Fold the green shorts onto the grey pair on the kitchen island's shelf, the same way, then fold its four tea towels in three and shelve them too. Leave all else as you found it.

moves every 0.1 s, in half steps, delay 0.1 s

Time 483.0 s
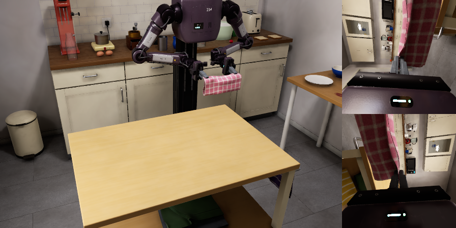C528 R558658657545514412505401486003e455638712 L603658675529514405495599513003e640637786

B500497501
B500492500
B500485500
B500478500
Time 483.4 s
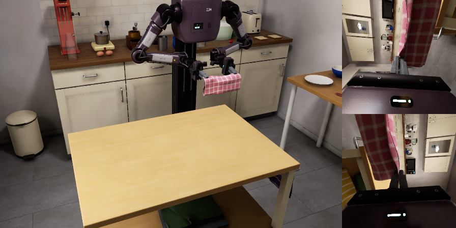C528 R556658656545514412506401487003e452638710 L602658675529514405494599513003e637637785

B500472500
B500466500
B500460500
B500455500
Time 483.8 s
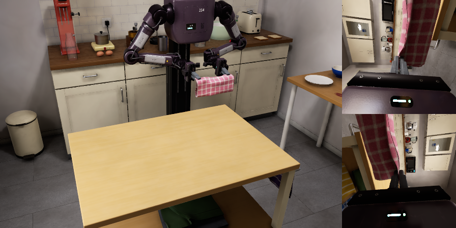C528 R540658650545514412505401487003e438638705 L585658668529514405495599513003e623637779

B500451500
B500447500
L497498501 B500443500
B500439500
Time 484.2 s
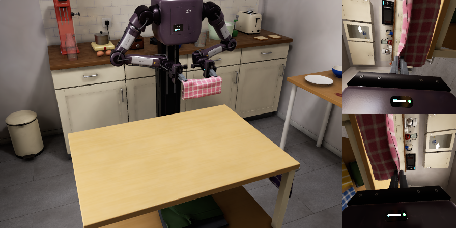C528 R520658642545514412505401487003e417638696 L566658660529514405495599513003e602637771

B500436500
B500434500
B500434500
B500433500
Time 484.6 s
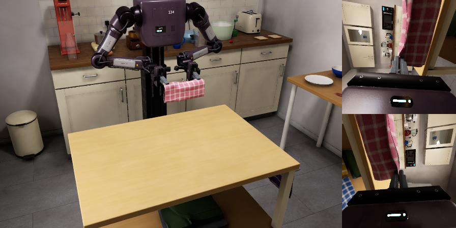C528 R493658631545514412505401486003e390638685 L538658649529514405495599513003e575637760

B500433500
B500434500
B500435499
B500437500
